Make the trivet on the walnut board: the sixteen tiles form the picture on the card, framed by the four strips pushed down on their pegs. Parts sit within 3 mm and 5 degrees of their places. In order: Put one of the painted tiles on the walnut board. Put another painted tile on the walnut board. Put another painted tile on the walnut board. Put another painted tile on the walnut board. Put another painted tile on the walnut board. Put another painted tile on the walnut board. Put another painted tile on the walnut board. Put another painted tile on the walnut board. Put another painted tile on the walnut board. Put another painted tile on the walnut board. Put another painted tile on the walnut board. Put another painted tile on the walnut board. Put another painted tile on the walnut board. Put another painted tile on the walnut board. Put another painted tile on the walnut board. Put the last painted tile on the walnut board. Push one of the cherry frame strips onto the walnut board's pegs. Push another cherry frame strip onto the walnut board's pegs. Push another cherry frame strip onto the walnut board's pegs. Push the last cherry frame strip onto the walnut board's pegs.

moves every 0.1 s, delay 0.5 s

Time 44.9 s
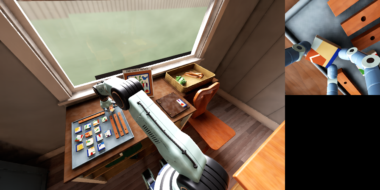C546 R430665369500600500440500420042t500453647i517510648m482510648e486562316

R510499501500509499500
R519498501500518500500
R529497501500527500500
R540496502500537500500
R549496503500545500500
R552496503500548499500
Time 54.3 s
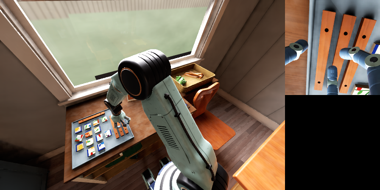C546 R457662334501600499403501477049t500447647i519511646m480511647e499531301

R448504483499449501500
R457504486499457501500
R466503489500466501500
R475502492500476501500
R484501495500484501500
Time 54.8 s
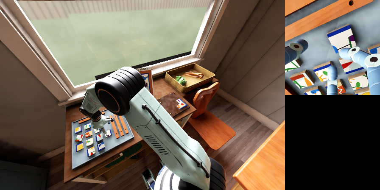C546 R428663325501600500465500406049t500447647i519511646m480511647e484541296

R491501497500490501500
R496501498500496501500
R498501499500499501500
hold
R500500501500500500500
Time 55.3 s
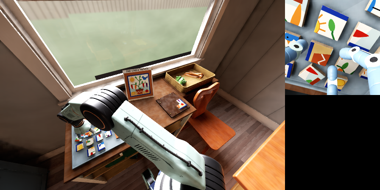C546 R406665318501600500538499407049t500447647i519511646m480511647e473554292

hold
hold
R501505500
R501511500
R500512500
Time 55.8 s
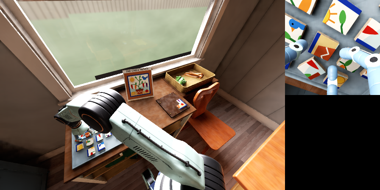C546 R403666317500600500546500411049t500447647i519511646m480511647e472555292

R499510500
R500507500
R500504500
R500502500
hold
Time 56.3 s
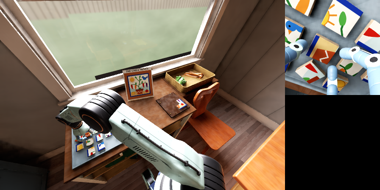C546 R403668318500600500546499411049t500447647i519511646m480511647e471557292

hold
hold
Rt500507499i498499500m502499500
hold
Rt500506500
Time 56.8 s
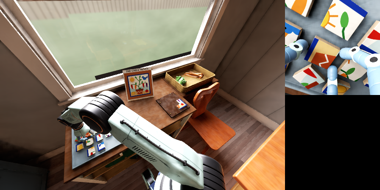C546 R403671318500600500546500411049t500447647i519511646m480511647e470559292

Rt500504500i498499500m502499500
hold
Ri499498500m501498500
hold
Ri499497500m501497500
Ri500497500m500497500
hold
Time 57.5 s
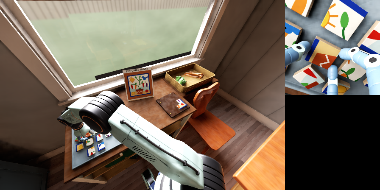C546 R403671318500600500546500411043t500453646i518511647m482511647e470559292

hold
R500495500
R500488500
R500484500
R500485500
R500490500
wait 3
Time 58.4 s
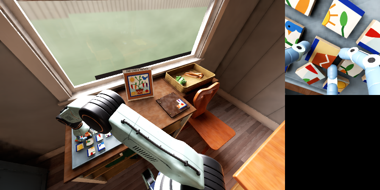C546 R403668318500600500546500411043t500452646i518510647m482510648e471557292

R505499502500503500500
R512498505500506500500
R523498508500511500500
R533497512500518500500
R546496518500525500500
R556496521500529500500
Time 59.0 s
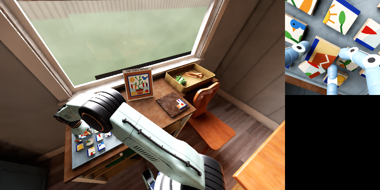C546 R403664318500600500546500411043t500452646i518510647m482510648e472555291

R560496522500531499500
R559497522500531499500
R561497523500532499500
R561497522500532499500
R559498522500531499500
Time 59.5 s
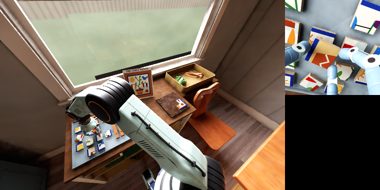C546 R419663323500600500520500402043t500452646i518510647m482510648e480545295

R559498522500532499500
R559498522500531499500
R560499523500532499500
R560499522500531499500
R561499522500532499500
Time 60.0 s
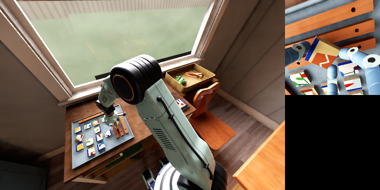C546 R452661335500600500461500408043t500452646i518510647m482510648e498533300

R560500523500532499500
R561500523500532499500
R560500522500531499500
R560500523501531499500
R559500523501531499500
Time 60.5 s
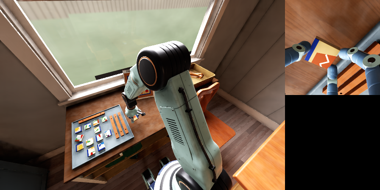C546 R485661347499600499415499447043t500452646i518510647m482510648e514527305

R559501522500531499500
R560502522500532499500
R560502523500532499500
R560502523500531499500
R557502522500530500500
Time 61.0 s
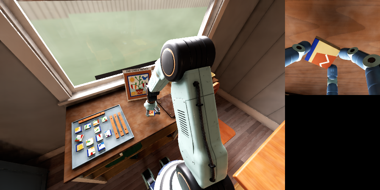C546 R519661359499600500400499506043t500452646i518510647m482510648e528526311

R551502519500527500500
R539502514500520499500
R527502510500514499500
R517501507501510499500
R510501504501506499500
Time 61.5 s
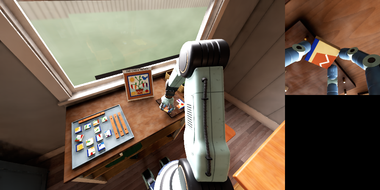C546 R551661370499600500421500561043t500452646i518510647m482510648e543530318

R505500502
R502500501
hold
hold
R499505500500501500500
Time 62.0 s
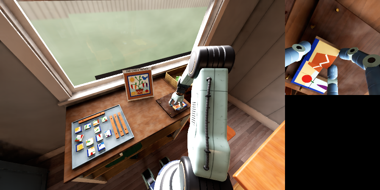C546 R572662378499600500449500586043t500452646i518510647m482510648e554535323

R499510500500501499500
R500512500
R500511500
R501507501
R502504501
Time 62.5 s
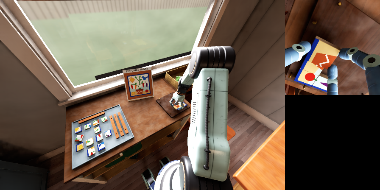C546 R573663378500600500450500587043t500452646i518510647m482510648e554535323

R501502501
R500502500
R500501500
hold
Rm502499500
